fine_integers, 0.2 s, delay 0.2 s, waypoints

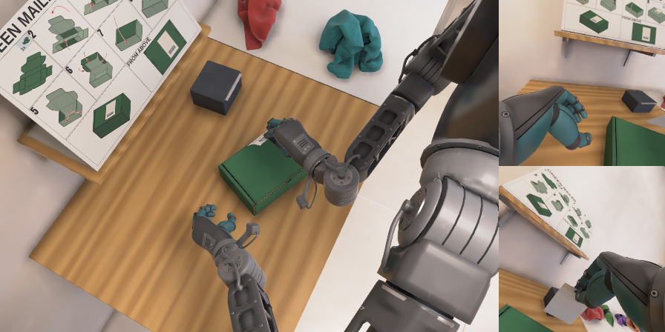R 390 29 218, 64 -28 -72, 66 -29 70, 0, tips 15 39 124, 22 49 125, 6 51 124, -10 43 56. L 411 240 162, 13 -66 -74, -98 -20 1, 28, tips 16 -26 124, 24 -69 125, 7 -69 125, -10 -40 66. Base. Camera 161 483 1138, 23 -36 -91, -88 -47 -4
39007,2865,21765,20444,13369,5407,0,1460,3937,12354,2247,4943,12537,626,5052,12421,-993,4308,5638,41112,23967,16153,19886,-16268,7561,2798,1554,-2564,12414,2377,-6851,12547,657,-6873,12524,-987,-4018,6555,0,0,0

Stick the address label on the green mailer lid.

39134,1462,20156,20440,13404,5432,0,1612,5319,11862,2058,4070,12181,551,4373,12063,-993,4308,5538,41035,24050,16120,19892,-16259,7550,2767,1596,-2572,12402,2363,-6934,12522,580,-6890,12519,-992,-4054,6415,-5,-30,3
